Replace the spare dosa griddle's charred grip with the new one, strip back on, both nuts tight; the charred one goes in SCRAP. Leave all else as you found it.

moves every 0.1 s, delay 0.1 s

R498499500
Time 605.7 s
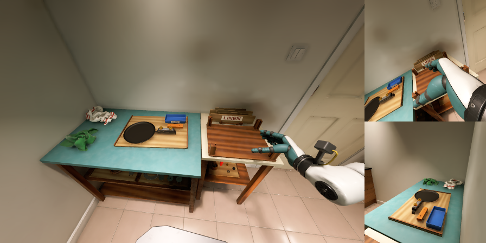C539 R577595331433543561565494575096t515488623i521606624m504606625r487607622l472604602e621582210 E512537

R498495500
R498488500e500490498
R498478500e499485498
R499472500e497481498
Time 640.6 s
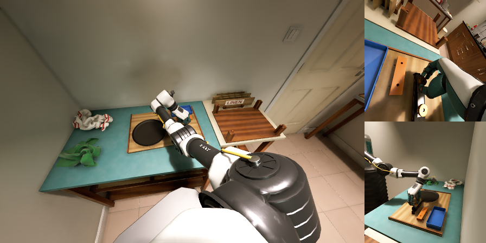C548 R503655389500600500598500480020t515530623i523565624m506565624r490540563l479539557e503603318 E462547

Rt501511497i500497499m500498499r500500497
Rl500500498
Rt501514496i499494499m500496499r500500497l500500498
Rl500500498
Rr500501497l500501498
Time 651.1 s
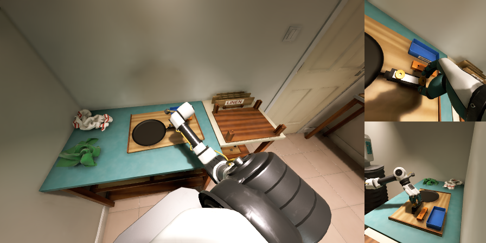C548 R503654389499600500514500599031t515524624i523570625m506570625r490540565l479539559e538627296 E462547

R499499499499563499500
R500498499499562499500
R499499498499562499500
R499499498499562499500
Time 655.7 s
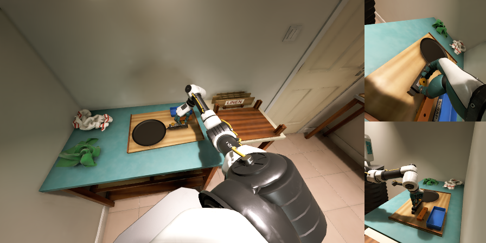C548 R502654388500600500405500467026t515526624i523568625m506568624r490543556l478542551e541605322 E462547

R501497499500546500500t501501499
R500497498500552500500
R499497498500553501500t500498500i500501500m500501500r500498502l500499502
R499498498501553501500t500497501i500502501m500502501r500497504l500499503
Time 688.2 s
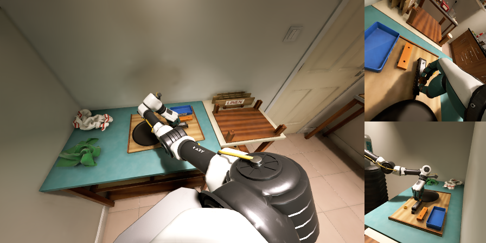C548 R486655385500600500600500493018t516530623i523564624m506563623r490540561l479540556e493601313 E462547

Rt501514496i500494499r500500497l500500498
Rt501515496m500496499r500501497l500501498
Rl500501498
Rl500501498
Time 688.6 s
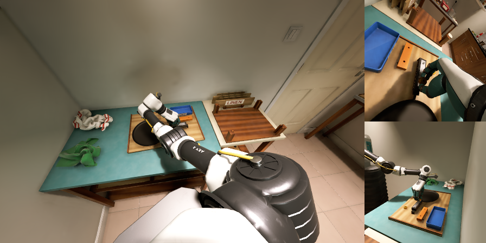C548 R486655385500600500600500493017t516530624i524563625m506562624r490541558l479540553e493601314 E462547

R501498499500493500500r499501499
R501498499500481500500l500501499
R501498499500466500500r500501499
R502498499500451500500
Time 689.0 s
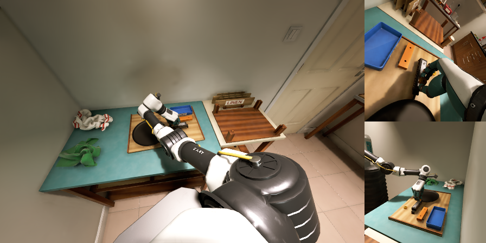C548 R486655385500600500600500507017t516530624i524563625m506562624r490541557l478541551e496608309 E462547

R502499499500442500500
R502499500501438500500r500501499
R501498500501437500500
R501498500501436500500
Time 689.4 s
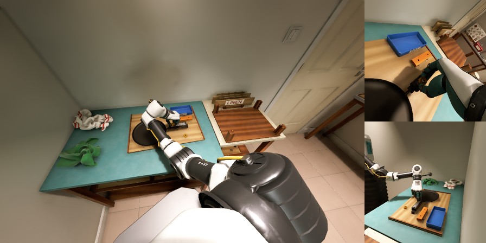C548 R486655386499600499569501572017t516530624i524563625m506562624r490542556l478542551e507623296 E462547

R500498500501436500500
R500498501501437500500
R500498500501437500500
R499498500501436500500
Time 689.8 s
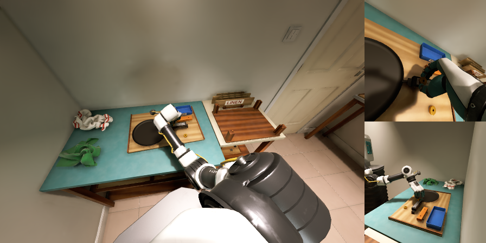C548 R486655386500600499495501600017t516530624i524563625m506562624r490543556l478542551e525628294 E462547

R499498500501437500500
R498498500501438501500
R498498499500439501500
R498498499500440501500
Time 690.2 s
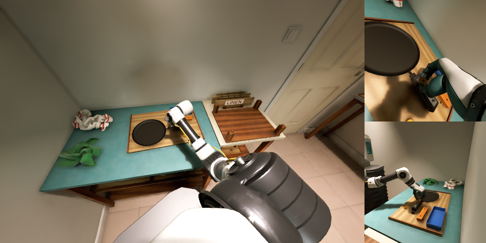C548 R485655386501600500424501565017t517531624i524563625m506562624r490543556l478542551e540622304 E462547

R498499499500440501500
R498498499500440501500
R498498498500444501500t499514495m500497499
R498498498500451501500
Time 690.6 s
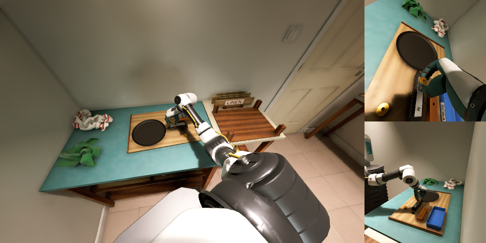C548 R485655386501600500400501493017t517531624i524563625m506562624r490543556l478542551e533611318 E462547

R498498497500462501500t499509498i499496499m500498500
R498498497500477500500t500502500i500499500m500499500
Rt500499500i500502500m500501500
R499498498500499500500t500497500i500504500m500504500
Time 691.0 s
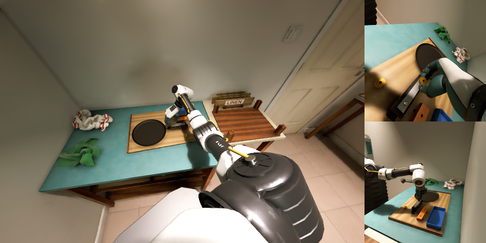C548 R485654386500600500413500451019t516529624i524563625m506562624r490543556l478542551e524603324 E462547

R500498498500507500500t500497500i500505500m500506500
R500498498500519500500m500504500
R500498498500531499500
R501498498500544500500
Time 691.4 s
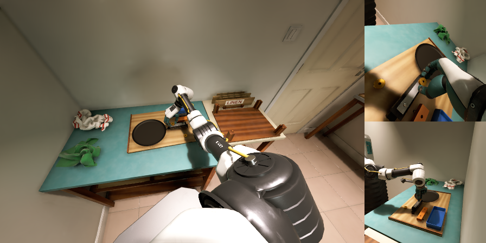C548 R485654386500600500409500459027t516526624i524568625m506567624r490543556l478542551e527605322 E462547

R501497498500553500500
R500497498500558500500t500499500r500499502l500499501
R499497498501559500500t499498500i500501500m500502501r500497503
R499498499501560500500i500502500r500498506l501498505
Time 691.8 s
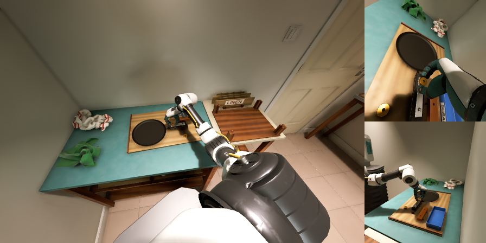C548 R485654386501600500405501531028t516525624i524568625m506567624r490542557l478541551e541619307 E462547

R499499499501561501500m500502501r500499504l501499503
R500499499500562500500r500500503l500499503
R500499499500562500500m500501500r500501504l500499504
R500499499500562499500
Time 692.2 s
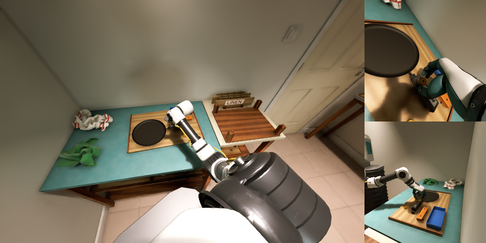C548 R485654386499600500456500590031t516524624i524570625m506570625r490540562l478540555e530627295 E462547

R499499499500562499500l501500504
R499499499500562499500r500500502
R499499499499562499500
R500499499499562499500r500499501
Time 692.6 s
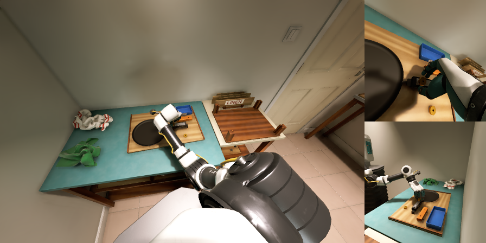C548 R486654386499600500525500597032t516524624i524570625m506570625r490541565l479539560e516627293 E462547

R500498498499562499500
R500498498499562499500
R499498498499560499500t499503500i500497500m500497500
R500498498499551499500t500505499i500499500m500498500l500500499
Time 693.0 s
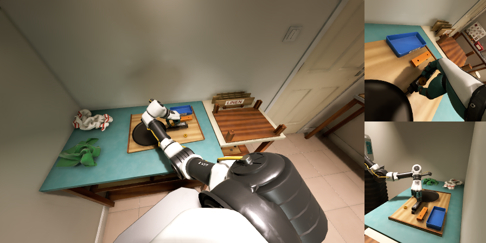C548 R486654386499600500592501539032t516524624i524570625m506570625r490540566l479539560e498612306 E462547

R501498498500540499500t500502500i500497500m500498500
R501498498500524499500t500505499m500498499r500500499
Rt501510498i499496500m500495499r500500497l500500498
Rt501516496i499494499m500493498l501500497
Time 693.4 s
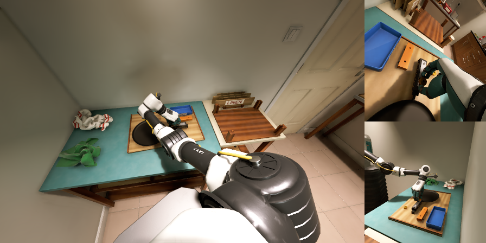C548 R486655385500600500600500493025t515527624i524567625m506567625r490540566l479539559e493601314 E462547

Rt501512497i499496499m500496499r500500497
Rt501512497i500497499m500498499r500500497l501501497
Rt501513496i500496499m500498499
Rt501515496i499494499m500495499r500500497l500500498
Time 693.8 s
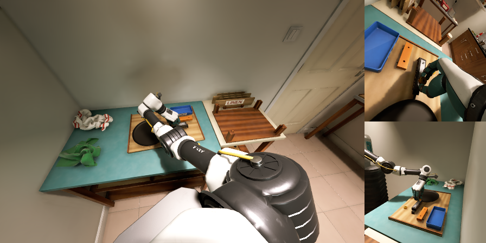C548 R486655385500600500600500492018t516530624i523565625m506563624r491540562l479539556e493601314 E462547

Rr500500497l500500498
Rl500500498
Rr499501498l500501498
Rt501516495r499501498l500501498
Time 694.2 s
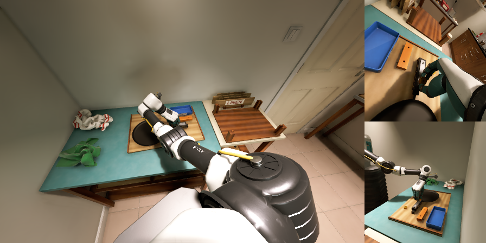C548 R486655385500600500600500492017t515530624i523564625m506562624r490540558l479540553e493601314 E462547

R502498499500493500500i500495498
R502498499500481500500r500501499l500501499
R502498499501465500500
R502498500501451500500
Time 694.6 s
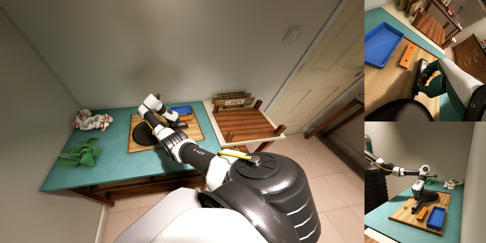C548 R486655385500600500600500507017t515530624i523563624m506562624r490541557l478541551e494604312 E462547

R502498500501442500500r500502499
R501498500500438499500
R501498500501437499500
R501498501501437500500
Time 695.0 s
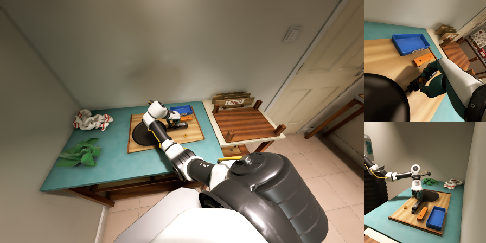C548 R486655386500600499569501572017t515530624i524563624m506562624r490543556l478542551e504619299 E462547

R501498501501437500500
R500498501501437500500
R499498500502437500500
R499498500501437501500
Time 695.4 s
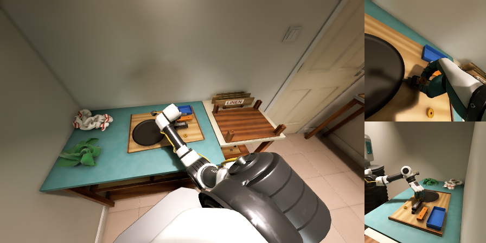C548 R486655386500600499496501600017t516530624i524563624m506562624r490543556l478542551e520627294 E462547

R499498500501436501500
R498498499501436501500
R498498499501438501500
R498498499501438501500
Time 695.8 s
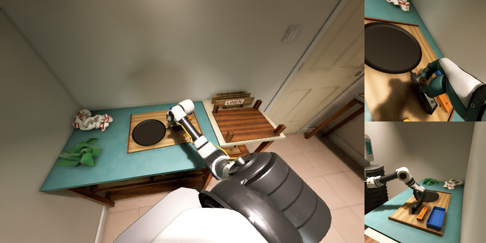C548 R485655386501600500418501557017t516531624i524564624m506562624r490543556l478542551e540622304 E462547

R497498498500439501500
R497498498500440501500
R497498498500445501500
R498498497500453501500
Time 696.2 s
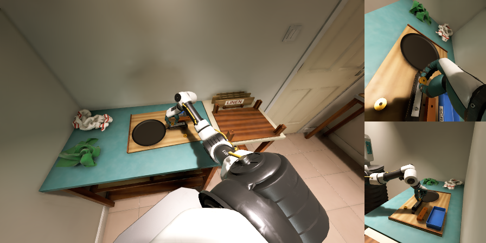C548 R485655386500600500401500483017t516531624i524564624m506562624r490543556l478542551e533610318 E462547

R498498497500465500500t500509498i499497500m500497499
R498498497500478500500t500502500i500499500m500499500
Rt500498500i500502500m500502500
R499498497500500500500t500497500i500504500m500504500
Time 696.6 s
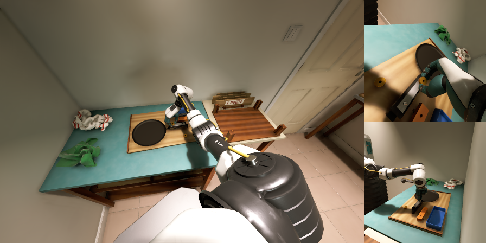C548 R485654386500600500412500452019t516529624i524564625m506562624r490543556l478542551e525603324 E462547

R499498497500509500500t500497499i500505500m500505500
R500498498500520499500i500502500
R501498499501532499500
R501497499501545500500
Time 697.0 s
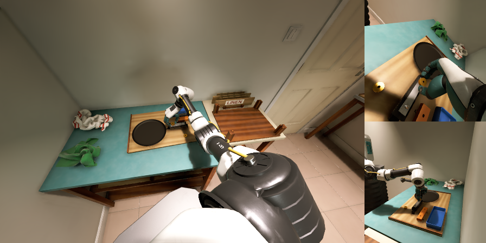C548 R485654386500600500404500472027t516525624i524568625m506567624r490543556l478542551e531608320 E462547

R501497498501554500500
R500497497500558501500t500499500i500501500m500502500r500499504l500498502
R500498498500558501500t499498501i500502501m500503501l501497503
R499499499500560501500r500498507l500498505
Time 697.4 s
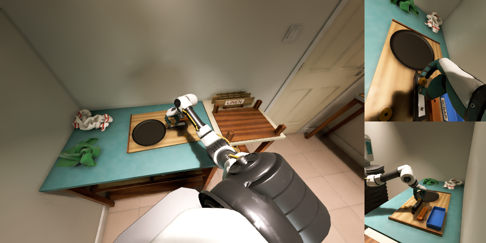C548 R485654386500600500410500543029t516525624i524568625m506569624r490542559l478540553e541620307 E462547

R499499499500561500500
R499499499500562500500i500501500r499501503l500500502
R500498499500562499500r500500502l501500502
R500499499500562499500r500500502
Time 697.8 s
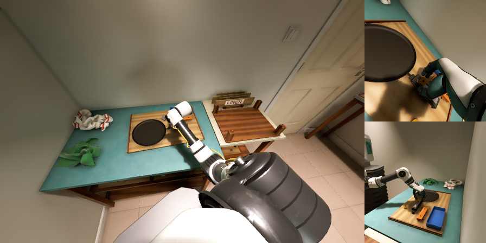C548 R485654386499600500468500595032t515523624i524570625m506570625r490542563l478539557e530627295 E462547

R500499499500562499500l500500502
R500499499500562499500l500500502
R499499499499562499500r500499501
R499499499499563499500
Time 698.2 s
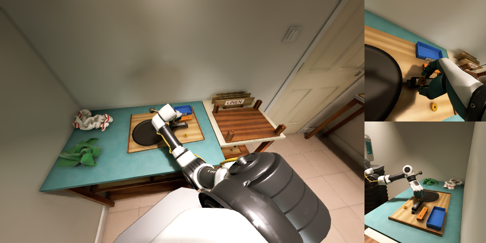C548 R486654386499600500537500593032t515523624i524570625m506570625r490541565l479539559e515627293 E462547

R499499498499562499500
R500498498499562499500
R500498498499559499500t500501500
R501498499499551499500t501506499i500497499m500498499r500500499
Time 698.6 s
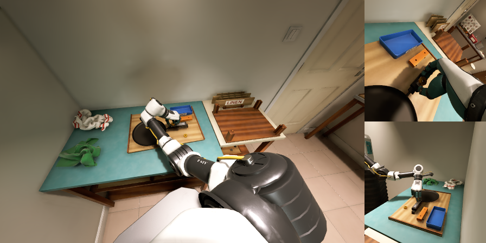C548 R486654386499600500593501537032t515523624i524570625m506570625r490540566l479539559e500616302 E462547

R501498498500538499500t500501500i500499500m500500501r500500501
R501498498500522499500t500506499i500497500m500497500r500500499
Rt501511497i499495499m500494498r500500497l501500498
Rt501517496i499492498m500492497r500500497
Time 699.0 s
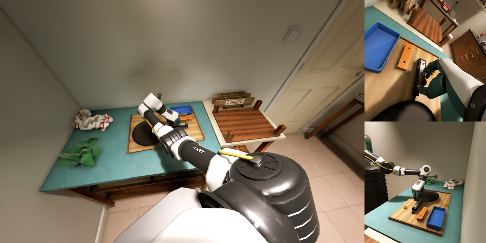C548 R486655385500600500600500492024t515527624i523567625m506567625r490540565l479539559e493601314 E462547

Rt501511498i500496499m500496499r500500497l501501497
Rt501512497i500497500m500498500r500500497l501500497
Rt501512496i500496499m500498499
Rt501515496i499493499m500495499r500500497l500500498
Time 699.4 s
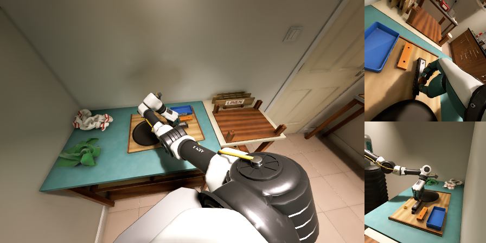C548 R486655385500600500600500492018t516530624i523564625m506563624r490540562l479539556e493601314 E462547

Rr500500497l500500498
Rl500500498
Rt501516495r500501498l500501498
hold
R502498499500492500500r499501498l500501499
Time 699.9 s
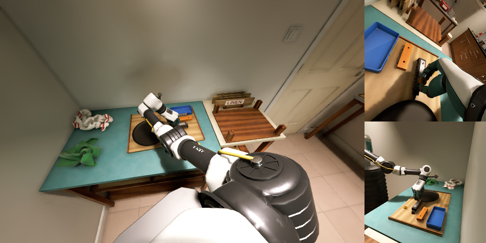C548 R486654386500600500600500492017t515530624i523563625m506562624r491540558l479540553e493601314 E462547

R502498499500480500500r499501499l500501499
R501498499500464500500
R501498499501450500500
R501498500501441500500r500502499l500501499
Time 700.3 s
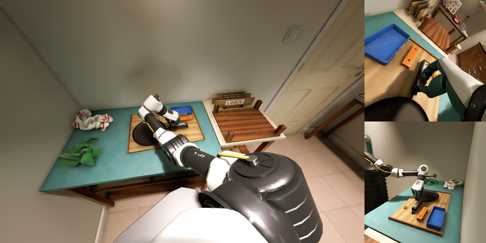C548 R486654386500600499595501531017t515530624i523563625m506562624r490541557l478541552e498612306 E462547

R501498500501438500500
R501498501501438500500
R501498501501438500500
R500498500501437500500
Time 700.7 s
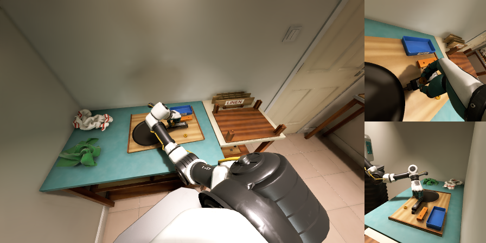C548 R486655386499600499553501585017t515530624i523563625m506562624r490543556l478542551e507622297 E462547

R500498500501437500500
R499498500501438500500
R499498500501438500500
R498498499501437500500
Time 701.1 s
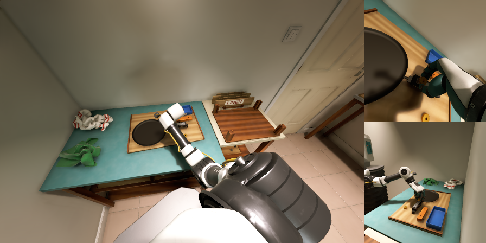C548 R486655387501600499465501594017t516530624i523563625m506562624r490543556l478542551e529627296 E462547

R498498499501438501500
R498498499500438501500
R498498499500439501500
R498498498500440501500
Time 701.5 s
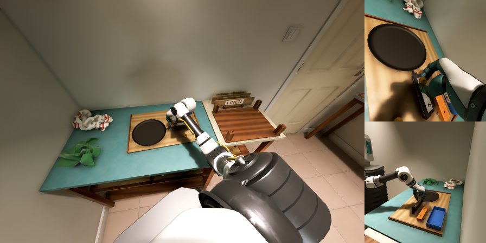C548 R485655386501600500413501549017t516530624i523563625m506562624r490543556l478542551e539622304 E462547

R498498498500441501500
R498498498500446501500
R498498497500453501500
R498498497500466500500t501508498i500497499m500498499
